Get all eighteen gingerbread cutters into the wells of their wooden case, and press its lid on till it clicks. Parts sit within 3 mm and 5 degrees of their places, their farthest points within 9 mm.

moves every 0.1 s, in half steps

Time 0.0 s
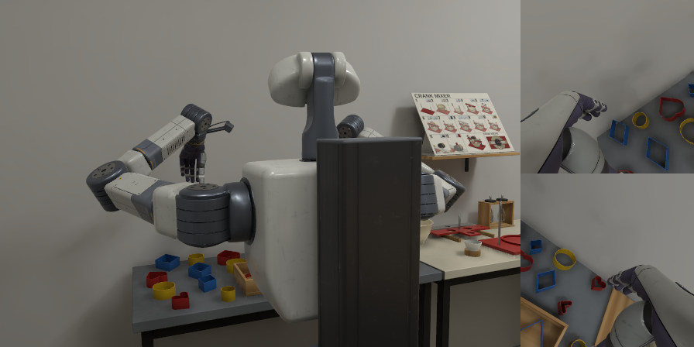C506 R563550578500600500469500595096t515488623i521606624m504606625r487607622l472604602e634548528 L454540561500600500531500405096t515512623i521394624m504394625r487393622l472396602e416532480

hold
R500494500 L500494500
R500480500e500482500 L500480500e500482500
R500462500e500462500 L500462500e500462500
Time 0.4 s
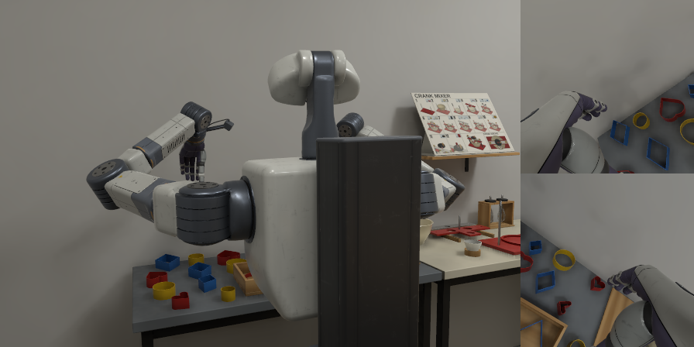C506 R563547579500600500469500595096t515488623i521606624m504606625r487607622l472604602e634546528 L454537561500600500531500405096t515512623i521394624m504394625r487393622l472396602e416531481

R500448500e500450500 L500450500e500450500
R500450498e500450500 L500450498e500450500
R500452500e500452500 L500452500e500452500
R500466500e502462498 L500466500e498462498
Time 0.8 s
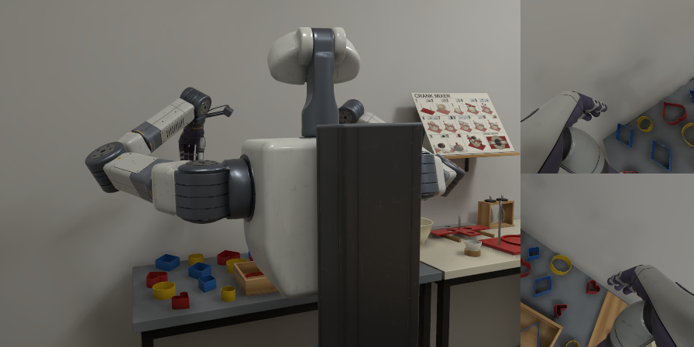C506 R563537578500600500469500595096t515488623i521606624m504606625r487607622l472604602e634536528 L454527561500600500531500405096t515512623i521394624m504394625r487393622l472396602e417521481

Re505480497 L500484500
L500496500
hold
hold
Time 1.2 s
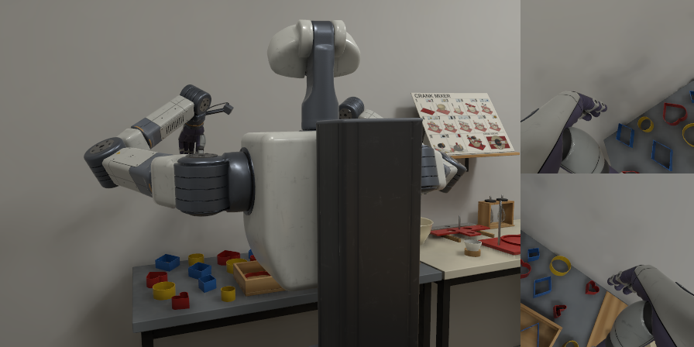C506 R563536578500600500469500595096t515488623i521606624m504606625r487607622l472604602e634534528 L454526561500600500531500405096t515512623i521394624m504394625r487393622l472396602e416518480

hold
hold
B500497499
B500489494
B500477488
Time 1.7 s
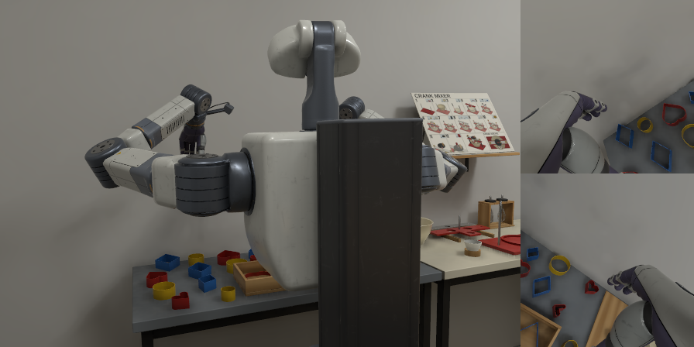C506 R564536578500600500469500595096t515488623i521606624m504606625r487607622l472604602e636534528 L455526562500600500531500405096t515512623i521394624m504394625r487393622l472396602e418518481

B500464482
B501453477
R510502503 B502444472
B503438469
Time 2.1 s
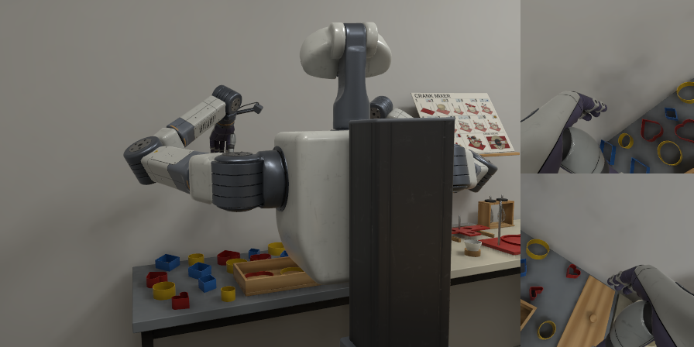C506 R592536582500600500476500597096t515488623i521606624m504606625r487607622l472604602e660534527 L482526573500600500525500403096t515512623i521394624m504394625r487393622l472396602e439518495

B505435467
B507432466
B508433466
B509438468
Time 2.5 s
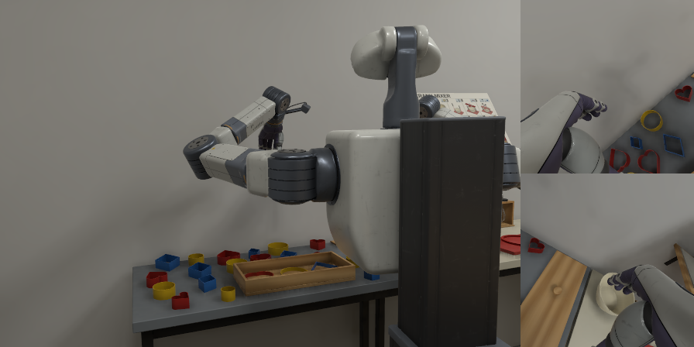C506 R633536587500600500485500599096t515488623i521606624m504606625r487607622l472604602e695534526 L522526588500600500515500401096t515512623i521394624m504394625r487393622l472396602e472518514

B510445472
B509452476
B508463481
B506475486
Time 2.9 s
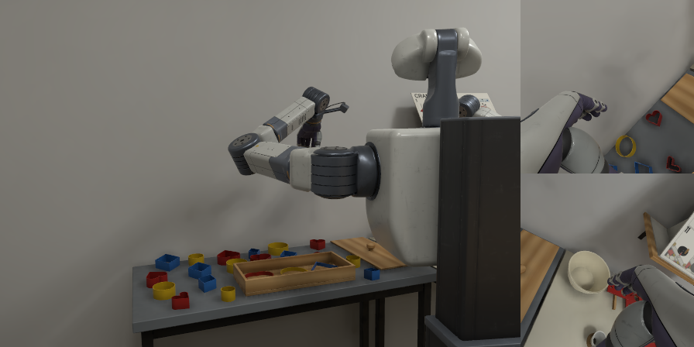C506 R664536590500600500492500600096t515488623i521606624m504606625r487607622l472604602e720534524 L554526599499600500508500400096t515512623i521394624m504394625r487393622l472396602e498518529

B503487493
hold
hold
hold
